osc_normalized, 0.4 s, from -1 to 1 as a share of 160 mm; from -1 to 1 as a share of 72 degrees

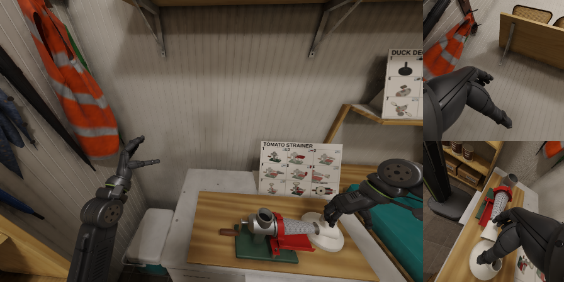R 391 -394 238, -18 -28 -94, 20 93 -31, 74, tips 12 -4 105, 18 83 105, 3 82 105, -11 82 103, -23 83 89. L 508 242 401, 77 -64 0, -53 -64 -55, 81, tips 13 10 103, 18 -89 104, 3 -90 105, -11 -90 102, -24 -88 86. Base. Camera 141 5 684, 84 6 -54, 7 -100 0

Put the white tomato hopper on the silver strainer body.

[0.145, -0.278, -0.084, 0.195, 0.043, -0.313, -0.94, 0.000, -0.006, 0.000, -0.006, 0.008, 0.000, 0.000, 0.013, 0.000, 0.000, 0.013, 0.000, 0.003, 0.012, -0.008, 0.001, -0.002, 0.000, 0.000, 0.000, 0.000, -1.00, 0.000, 0.000, 0.000, 0.000, 0.000, 0.000, 0.000, 0.000, 0.000, 0.000, 0.000, 0.000, 0.000, 0.000, 0.000, 0.000, 0.000, 0.000]
